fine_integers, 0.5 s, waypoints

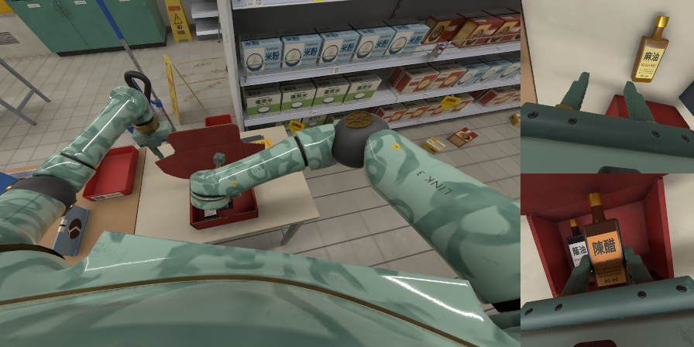R 319 155 931, 34 11 -93, 33 -94 0, 50. L 450 392 932, -8 -11 -99, 40 -91 7, 54. Base. Camera 105 10 1450, 51 6 -86, 13 -99 0
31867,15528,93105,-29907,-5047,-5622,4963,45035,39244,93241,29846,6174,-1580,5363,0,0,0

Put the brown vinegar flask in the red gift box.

31922,15310,93208,-29871,-5043,-5611,3950,50455,31381,89703,30213,8624,253,5363,2,-7,-1
